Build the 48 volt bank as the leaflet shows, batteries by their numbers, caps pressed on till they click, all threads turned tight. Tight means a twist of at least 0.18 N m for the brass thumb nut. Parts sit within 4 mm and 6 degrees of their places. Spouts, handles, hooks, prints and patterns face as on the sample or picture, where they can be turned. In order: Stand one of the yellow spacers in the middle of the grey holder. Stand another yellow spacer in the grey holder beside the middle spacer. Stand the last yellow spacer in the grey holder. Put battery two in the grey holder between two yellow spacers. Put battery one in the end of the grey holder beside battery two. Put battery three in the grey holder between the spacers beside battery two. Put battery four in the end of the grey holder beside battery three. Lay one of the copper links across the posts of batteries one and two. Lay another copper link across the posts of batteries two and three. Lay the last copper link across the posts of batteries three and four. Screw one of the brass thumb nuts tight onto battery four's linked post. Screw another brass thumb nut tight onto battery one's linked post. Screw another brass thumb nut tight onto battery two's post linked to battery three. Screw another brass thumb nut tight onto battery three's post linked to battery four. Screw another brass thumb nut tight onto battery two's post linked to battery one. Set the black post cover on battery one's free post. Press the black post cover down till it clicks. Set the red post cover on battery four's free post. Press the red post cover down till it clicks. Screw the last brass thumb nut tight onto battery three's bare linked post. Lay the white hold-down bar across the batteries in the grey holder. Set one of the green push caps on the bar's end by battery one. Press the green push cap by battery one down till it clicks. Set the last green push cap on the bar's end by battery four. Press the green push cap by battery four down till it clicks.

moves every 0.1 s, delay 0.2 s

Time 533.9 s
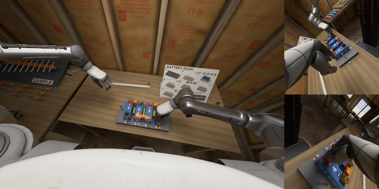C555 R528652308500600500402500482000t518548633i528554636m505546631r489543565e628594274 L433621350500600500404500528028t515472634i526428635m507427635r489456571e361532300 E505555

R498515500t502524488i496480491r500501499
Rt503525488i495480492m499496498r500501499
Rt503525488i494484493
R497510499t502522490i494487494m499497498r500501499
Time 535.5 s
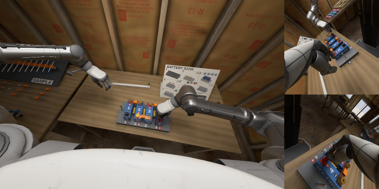C555 R528646307500600500402500482000t519554631i526560637m505543629r489546562e630591274 L433621349501600500404501529028t515472634i526428635m507427635r489456571e361531298 E505555

R503498499500501500500t500498499i498493498m501507504r500501498
R509494501500503500500t499494501i499496499m501509505
R519492505500507500500t499493501i499498500m501509504r499500500
R534496510501512500500t498487502i500505501m501516505r500498504
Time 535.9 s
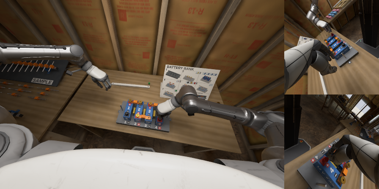C555 R529645307500600500401500484000t519551631i528558637m506546631r489547559e631590273 L433621349501600500404500528028t515472634i526428635m507427635r489456571e361531299 E505555

R545502513501516500500t496478502i501516501m501522504r500497507
R552507515500518500500t496474502i501516500m500522503r501497510
R553509516500519500500t497483500i500518500m500517501r500498509
R553510517500519500500t499493500i498507499m500509500
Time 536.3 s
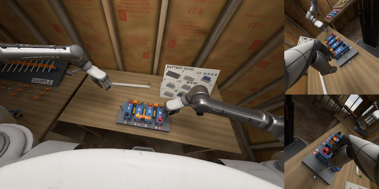C555 R546645313500600500400500505022t515531633i528570638m507567635r489544566e640582262 L433621349501600500404501528028t515472634i526428635m507427635r489456571e361531299 E505555

R552510517500519500500
R552510517501519500500i499499499
R552510516501519499500t500501501i500499499
R553510516500519499500
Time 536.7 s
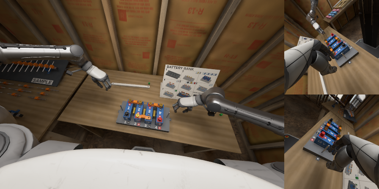C555 R565649319499600499404499529037t514524633i526577637m507576635r489543571e645576252 L433621349501600500404500528028t515472634i526428635m507427635r489456571e361531299 E505555

R552510516500519499500
R552510516501519499500t500501500
R552510517501519500500t500501500i499499500
R553510517500519500500
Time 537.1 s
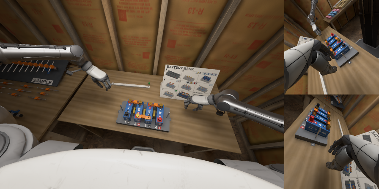C555 R587653327500600499416500554036t514525634i526576636m507576635r489543571e648570245 L433621349500600500404500528028t515472634i526428635m507427635r489456571e361531299 E505555

R552509517500519499500
R552509516501519499500
R551510516501519499500
R551510516500519499500
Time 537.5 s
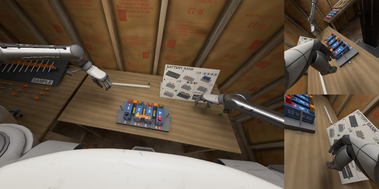C555 R609657334500600499434500575034t514525634i525575636m507576635r489543571e649569241 L433621349500600500404500528028t515472634i526428635m507427635r489456571e361531299 E505555

R551510516500519499500
R552510517500519499500
R551509517501519499500
R551509517501519499500
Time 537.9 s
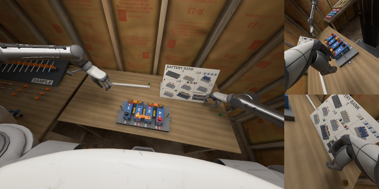C555 R631662341500600499457500590034t514525634i525575636m507576635r489543571e649571241 L433621349500600500404500528028t515472634i526428635m507427635r489456571e361531299 E505555

R551510517500519499500
R550512517500519499500
R546513516501517499500
R538515513500514499500
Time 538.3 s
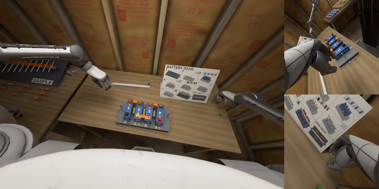C555 R656667350499600500486500599034t514525634i525575636m507576635r489543571e645578247 L433621349500600500404500528028t515472634i526428635m507427635r489456571e360531299 E505555

R526515509500509499500
R511514505
R502510501
R498504500
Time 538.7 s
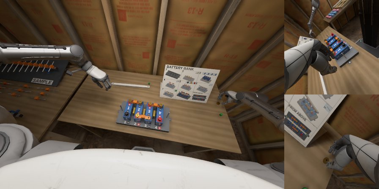C555 R668673353499600500500500600034t514525634i525575636m507576635r489543571e642583254 L433621349500600500404500528028t515472634i526428635m507427635r489456571e360531298 E505555

hold
hold
hold
hold
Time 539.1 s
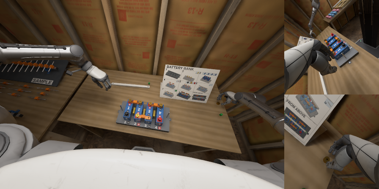C555 R668675354500600500500500600034t514525634i525575636m507576635r489543571e640585255 L433621349500600500404500528028t515472634i526428635m507427635r489456571e360531299 E505555

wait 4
R498498499
hold
hold
hold
R499505498500501500500
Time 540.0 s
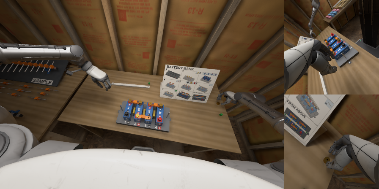C555 R668675354500600500500500600034t514525634i525575636m507576635r489543571e640585255 L433621349500600500404500528028t515472634i526428635m507427635r489456571e360531299 E505555

R499512497
R499515497
R499513498t500501500i500497500m500499500
R499507499t501504500i500494500m500495500
R499503499i500494500
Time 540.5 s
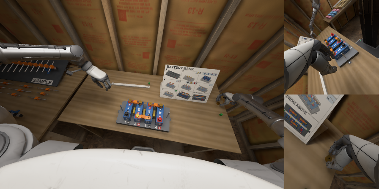C555 R668679353500600500501500600034t514525634i525575636m507576635r489543571e639588256 L433621349500600500404500528028t515472634i526428635m507427635r489456571e360531299 E505555

Rt501504500i500494500m500495500
Rt501503500i500494499m500495500
Rt501503500i500494499m500495500
Rt501503500i500494500m500495500
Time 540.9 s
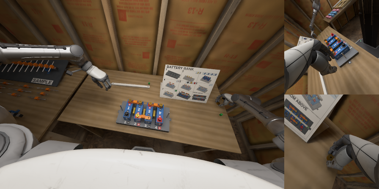C555 R668682353500600500501500600025t515529634i525569636m507571635r489543571e637589257 L433621349500600500404500528028t515472634i526428635m507427635r489456571e360531299 E505555

R499501499t500501500i500501500m500499500
R499504499t500505499i500499499m500499499r500500499
Rt501510497i499498498m500497498r500500497
R499499499t501512497i499496499m500495498
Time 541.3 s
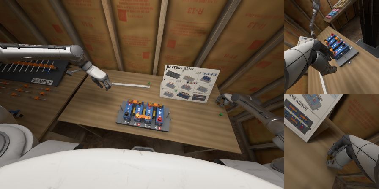C555 R668682353500600500501500600020t515530634i526565636m507567636r489543571e637590258 L433621349500600500404500528028t515472634i526428635m507427635r489456571e360531299 E505555

R499490499t501510497i499496499r500500497e504492499
R498480498t501510498i499495499m500494498r500500497e509486494
R490470496501495500500t500510498r500500497e513480488
R479467493501490500500t500509498r500500497
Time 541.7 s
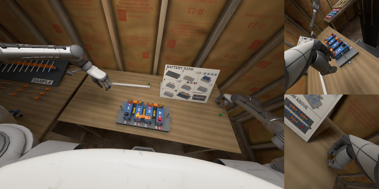C555 R668680353500600500501500600018t516532634i525565635m507568635r489543568e639587256 L433621349500600500404500528028t515472634i526428635m507427635r489456571e360531298 E505555

R469469491500485500500t500510498r500501497
R462477489500482500500t500510498r500501497
R457483488500480500500t500510498r500501497
R455488487500479501500t500510497
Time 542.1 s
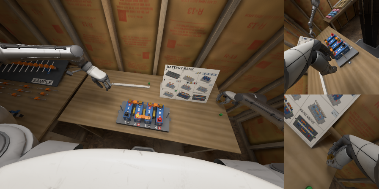C555 R659669351501600500485500599018t515532634i525564635m507567635r489544564e645579249 L433621349500600500404500528028t515472634i526428635m507427635r489456571e360532299 E505555

R455489488499479501500t500510497r500501498
R455490488499479501500t500510497
R455490487500479501500t500510497r500502499
R455490487500479501500t500510498
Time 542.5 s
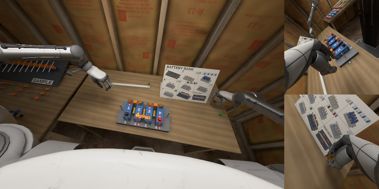C555 R643665346501600500461500592018t516532634i525564635m507567635r489545561e646575246 L433621349500600500404500528028t515472634i526428635m507427635r489456571e361532299 E505555

R455490487500479501500t500510498
R455490488500479501500t500510498
R454490488500480501500t500510497e500497508
R455490488499480500500t500510497e499499510
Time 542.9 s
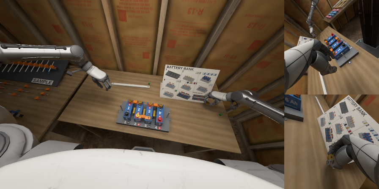C555 R625661341501600501435500576018t515532634i525564635m507567635r489547560e647573244 L433621349500600500404500528028t515472634i526428635m507427635r489456571e361532299 E505555

R455490488499479500500t500510497e498501510
R455490488500479501500t500510497
R455490488500479501500t500510497
R455490487500479501500t500510498
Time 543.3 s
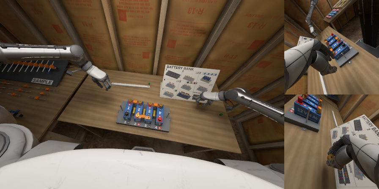C555 R607657337501600500416501555018t516532634i525564635m507567635r489547560e647572247 L433621349500600500404500528028t515472634i526428635m507427635r489456571e361531299 E505555

R455490488499479501500t500510498
R455490488499480501500t500510498
R455490488500480500500t500510497
R456490487500480500500t500510497
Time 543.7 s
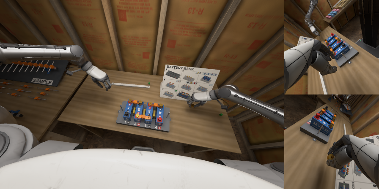C555 R586653331500600500403500524018t515532634i525564635m507567635r489547560e645575254 L433621349500600500404500528028t515472634i526428635m507427635r489456571e361531299 E505555

R456490487500480500500t500510497
R456490488500480501500t500510497
R456490488499480501500t500510497
R457490487499480500500t500510498
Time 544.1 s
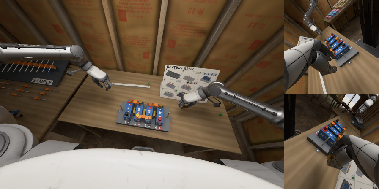C555 R570650327501600501400501499018t516532634i525564635m507567635r489547560e642578260 L433621349500600500404500528028t515472634i526428635m507427635r489456571e361531299 E505555

R457490487500480500500t500510498
R456491487500480500500t500510498
R456491488500480500500t500510497
R457490487499480500500t500510497i500496499
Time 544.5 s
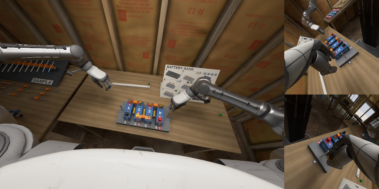C555 R550645321500600501406500466018t515532634i525564635m507567635r489547560e633584275 L433621349500600500404500528028t515472634i526428635m507427635r489456571e361531299 E505555

R457490487499480501500t500510497
R457490487500480501500t500510497
R457492487500480500500t500510498m499494498
R457494487500480500500t500510498
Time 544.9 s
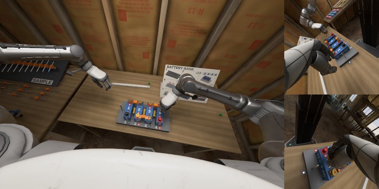C555 R534642317500600500418500443018t516532634i526564635m507567635r489547560e624587285 L433621349500600500404500528028t515472634i526428635m507427635r489456571e361531299 E505555

R458500488500480501500t500510498
R462507488500482501500t500510497
R474516491500489500500t500510497
R487520495500495500500t500510497
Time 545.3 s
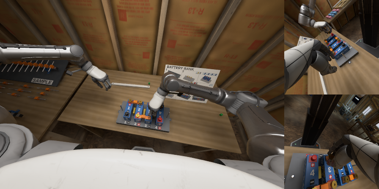C555 R514641311500600500440500420018t516532634i526564635m506567635r489547560e604591301 L433621349500600500404500529028t515472634i526428635m507427635r489456571e361531298 E505555

R497518497t500510497
R501513498t500510497
R502507499t500510497
Rt500510497
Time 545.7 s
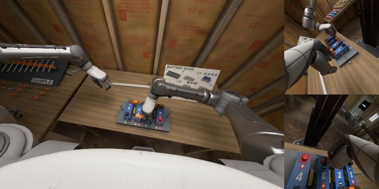C555 R508648310500600500447500415017t516532634i526564635m506567635r489547560e600595302 L433621349501600500404501528028t515472634i526428635m507427635r489456571e361531298 E505555

Rt500510497
Rt500510498
Rt500510498
Rt500510498
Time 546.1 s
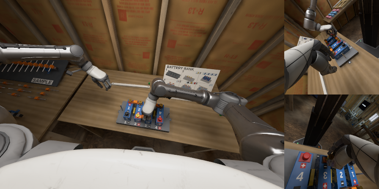C555 R508650310500600500446500416017t516532634i526564635m506567635r489547560e599596301 L433621349501600500404501528028t515472634i526428635m507427635r489456571e361531298 E505555

Rt500510497
Rt500510497
Rt500510497
Rt499510497
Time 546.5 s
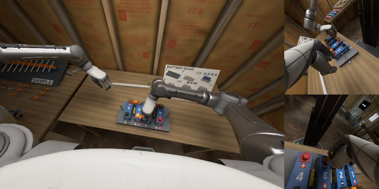C555 R508650310500600500446500416017t516532634i526564635m506567636r489547560e599596301 L433621349501600500404501528028t515472634i526428635m507427635r489456571e361531298 E505555

Rt499510497
Rt499510497
Rt499510497
R502500499t499510497
Rt499510497
Rt499509497
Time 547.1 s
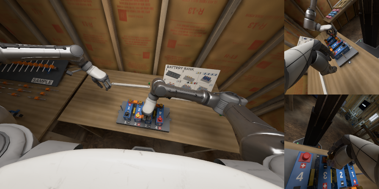C555 R508650310500600500446500416017t516532634i526564635m506567636r489547560e599596301 L433621349501600500404501528028t515472634i526428635m507427635r489456571e361531298 E505555

Rt499509498
Rt499509498
R501500498t499510498
R502502497t499510498
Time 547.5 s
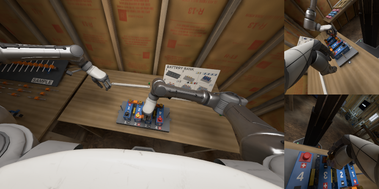C555 R509650310500600500446500416018t516532634i526564635m506567635r489547560e600596301 L433621349501600500404501528028t515472634i526428635m507427635r489456571e361531298 E505555

R502504497t499510497
R502504498t499510497
R501506499t499510497
R501509499t499510497
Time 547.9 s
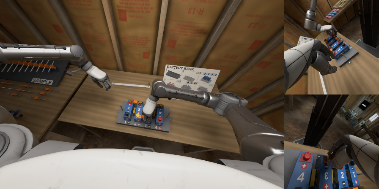C555 R509652309500600500446500416017t516532634i526564635m506567635r489547560e600596301 L433621349501600500404501528028t515472634i526428635m507427635r489456571e361531298 E505555

R501508499t499510497
R501504499t499510497
Rt499509498i499496498
Rt499509498
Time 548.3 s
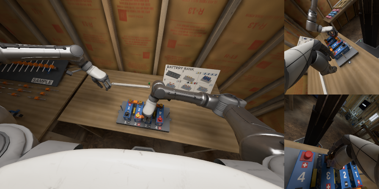C555 R509655309500600500446500416017t516532634i526564635m506567635r489547560e599598300 L433621349501600500404501528028t515472634i526428635m507427635r489456571e361531298 E505555

Rt499509498
Rt499510497
Rt499510497
Rt499510497i499496499
Rt499509497
Rt499509498
Rt499509498m500494497
R501499499500512500500t499515496i499494498m500492496
R501500499500533500500t499517495i499493498m500491496
R501500498501549500500t500517495i498492498m500490496
R501500498501555500500t499516495
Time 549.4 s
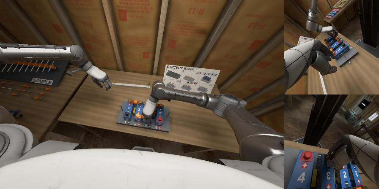C555 R509655309500600500442500419017t516532634i526564635m507567635r489547560e601598299 L433621349501600500404501528028t515472634i526428635m507427635r489456571e361531298 E505555

R500500499501556501500t499517495m499490496
R499501501501556501500t499517495i499495498e503543437
R499502502501556500500t500517495
R500502502501557499500t500517495m498491497
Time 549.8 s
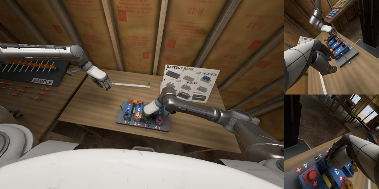C555 R508654309499600500401499488015t516533634i525561635m508567635r489547560e611613274 L433621349500600500404500528028t515472634i526428635m507427635r489456571e361532300 E505555

R501502502501557499500t500517495e454551432
R501502501500557498500t499517495
R502502501500556498500t499516495m499489496
R502501501501556498500t499516495
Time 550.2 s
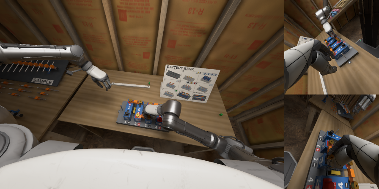C555 R508655310499600499422499563016t516534634i525562635m507568635r489547560e595633246 L433621350501600500404501528028t515472634i526428635m507427635r489456571e361532299 E505555

R503501500501545498500t499508498i500498499m499494498
R503501499501526499500t500501500i500499500m499500500
R503501499500510499500t500499500i499500500m500501500
R504501499500503499500t500499500i500501500
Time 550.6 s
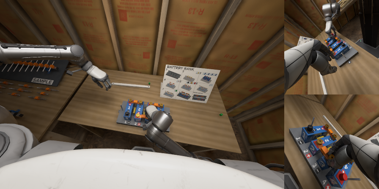C555 R508655310499600500476500597016t516534634i525562635m507568635r489547560e575641233 L433621350501600500404501528028t515472634i526428635m507427635r489456571e362532300 E505555

Rt500499500m501500500
Rt500499500i500500499m500501500
Rt499496499i499502499m500504499
Rm500504499
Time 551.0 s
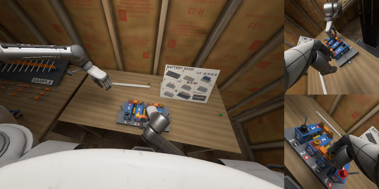C555 R508655310500600500485500599020t515532634i526566635m508570636r489547560e570641230 L433621349500600500404500529028t515472634i526428635m507427635r489456571e361531299 E505555

Rt500498500m500502500
R501495499500495500500
R502487499500488500500t500501500
R502485500500475500500t500501500
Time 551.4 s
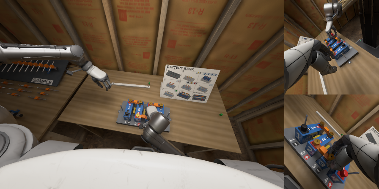C555 R508655310500600500484500599027t515528634i525568635m507574635r489547560e571641231 L433621349501600500404501528028t515472634i526428635m507427635r489456571e362532299 E505555

R501491500500459500500e553483537
R501497499500448500500i500503501r500498504
R502499499499444501500i500504501m500499500r500499506
R501499499499444501500r500499506
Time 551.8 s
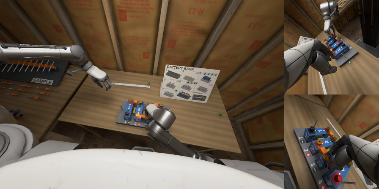C555 R509651311501600500443500582026t515529634i525568634m507573636r489547560e590635245 L433621349501600500404501528028t515472634i526428635m507427635r489456571e362532299 E505555

R501498499499444501500i501502500r500499506
R500499498499445501500t500499501r500498505e531450565
R500499499499445501500
R500499499498445501500i500501500e499457563
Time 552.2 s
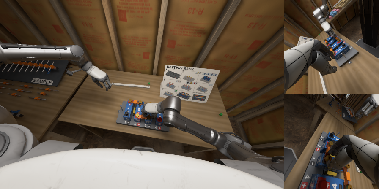C555 R508651310502600501403501526027t515529634i525572635m507573636r489545567e606621264 L433621349500600500404500528028t515472634i526428635m507427635r489456571e361532299 E505555

R501498500498444501500r500500501
R500498499498444501500e473470553
R500498499499444500500
R500499498499444500500
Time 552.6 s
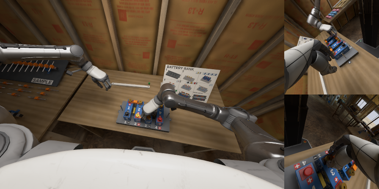C555 R508651310500600501419501441028t515528635i526573635m507572635r489543571e604600294 L433621349500600500404500529028t515472634i526428635m507427635r489456571e361531299 E505555

R501499498499444499500
R500499498499444499500
R500499499500444499500e454469536
R500502499500452499500e459461535
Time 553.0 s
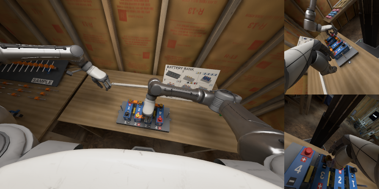C555 R509651310499600501476500403029t515528635i526573635m507572635r489543571e593594306 L433621349500600500404500528028t515472634i526428635m507427635r489456571e361531298 E505555

R501508499500465499500e469472523
R502510499500480499500t501505500i500497500m499496500
R502506499t501506500i500496500m499494500
R502502499500498500500t501506500i500496500
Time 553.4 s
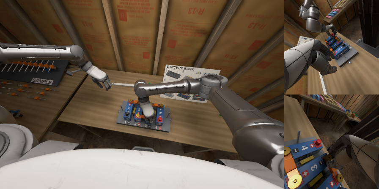C555 R509652310500600500542500409029t515528635i526573635m507572635r489543571e578582318 L433621349501600500404501529028t515472634i526428635m507427635r489456571e362531298 E505555

Rt500501499i500495500m500496499
Rt501507498i500498500
Rt503525491i498491497m500490495r500500498
R501499499500512500500t505542481i497483493m499482491r500500497
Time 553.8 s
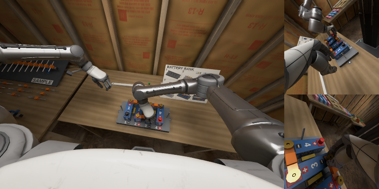C555 R509654310500600500549500413021t515531635i526568635m506567635r489543571e575582319 L433621349501600500404500529028t515472634i526428635m507427635r489456571e361531298 E505555

R501499498500532500500t508552470i496476489m499476487r500500497
R502499498500547500500t508551470i496475489r500500497
R502499498500553501500t507550471r500500497
R501499497500554501500t506547474i499475489m501481490r500500497
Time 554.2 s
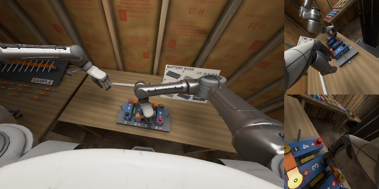C555 R509654310500600500522500402015t516535634i524567635m505563634r489543568e584585315 L433621349501600500404501528028t515472634i526428635m507427635r489456571e362531298 E505555

R500499497500554501500t505543478i503476490m502484491r500501497
R500499497500554500500t504539482i503481493m501485493r500501497
R502499497500554500500t502533486i499486495m497487494r500501497
R502499497500554501500t501526491i499491497m499491496r500501497
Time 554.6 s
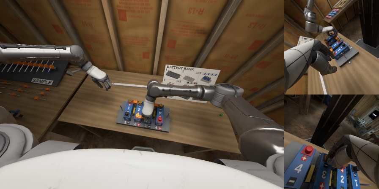C555 R508654310500600500457500410015t516534634i525566635m508564634r489544565e597589307 L433621349501600500404501528028t515472634i526428635m507427635r489456571e361531298 E505555

R502499497501554502500t500518494i499494498m499495498
R501500497501554501500t499515496i499496499m500497499r500501498
R500500497500554501500t499514496r500501499e506548439
R500500497500555501500t500519494i498492497m500494497
